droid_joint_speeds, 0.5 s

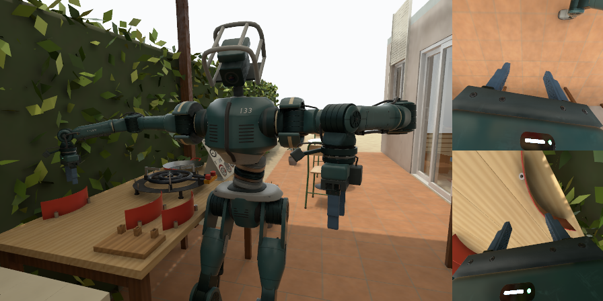R joints 87 101 -98 55 -83 82 -25, 201 -763 157, 0 1 -100, -36 -93 -1, 70. L joints 100 69 -97 102 -86 92 -66, 441 371 231, 0 0 -100, -99 14 0, 70. Torso joints 432. Base. Camera 1042 373 471, -91 -39 -16, -39 92 -3

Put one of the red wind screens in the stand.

[-0.07, -0.13, -0.18, -0.57, 0.28, -0.09, -1.52, 0.37, 0.00, 0.00, 0.00, 0.00, 0.00, 0.00, 0.00, 0.37, 0.000, 0.000, 0.000, 0.000]
